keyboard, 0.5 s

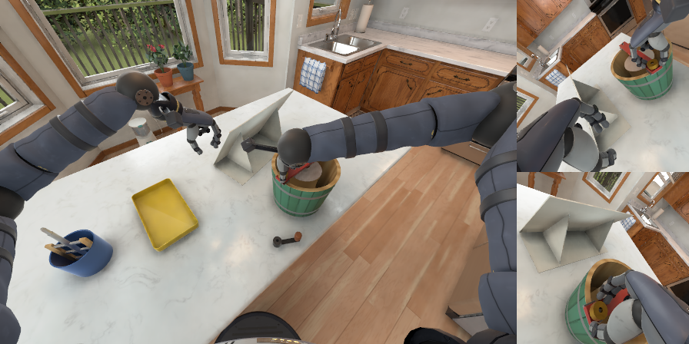R 77 440 392, -1 100 0, 19 0 98, 35, tips 15 22 125, 24 72 125, 7 72 125, -10 40 66, -21 39 59. L -153 370 435, 0 100 0, -74 0 -67, 34, tips 15 -23 124, 23 -71 126, 6 -71 126, -10 -40 67, -22 -39 60. Base. Head -2 48. Camera 663, 0 74 67, 100 0 0

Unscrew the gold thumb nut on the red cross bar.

R> d1 e55
